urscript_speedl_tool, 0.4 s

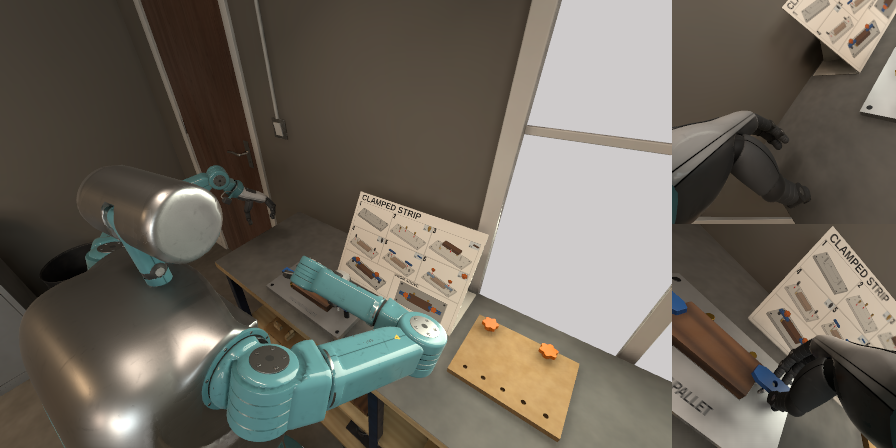R -44 690 610, 0 100 0, 66 0 75, 19, tips 15 29 124, 24 64 125, 6 64 125. L -331 610 960, 0 100 0, -88 -1 -47, 69, tips 15 -5 125, 24 -88 126, 7 -88 126. Base. Camera 760, -4 56 82, 100 7 0

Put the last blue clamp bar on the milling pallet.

speedl(in_tool([0.001, 0.000, 0.024, 0.00, 0.00, 0.00]), a=5) # right
rq_move(243) # right
set_thumb([0.000, 0.000, 0.000]) # right
set_index([0.000, 0.000, 0.000]) # right
set_middle([0.000, 0.000, 0.000]) # right
speedl(in_tool([0.000, 0.000, 0.000, 0.00, 0.00, 0.00]), a=5) # left
rq_move(73) # left
set_thumb([0.000, 0.000, 0.000]) # left
set_index([0.000, 0.000, 0.000]) # left
set_middle([0.000, 0.000, 0.000]) # left
set_base([0.000, 0.000, 0.000])
